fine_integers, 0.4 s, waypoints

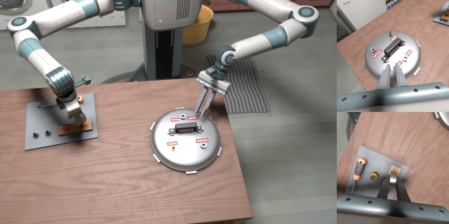R 544 -498 84, 0 0 -100, 96 27 0, 21. L 614 -1 83, 41 -44 -80, -73 -69 0, 18. Base. Camera 1210 -301 1109, -52 14 -85, 22 97 3
54379,-49810,8390,-18939,-25043,-67,2105,61417,-115,8281,25376,-10935,8496,1757,0,0,0

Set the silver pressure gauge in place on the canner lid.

56408,-45310,15922,-17644,-26638,-537,0,61392,-90,8300,25375,-10935,8499,1757,7,0,1
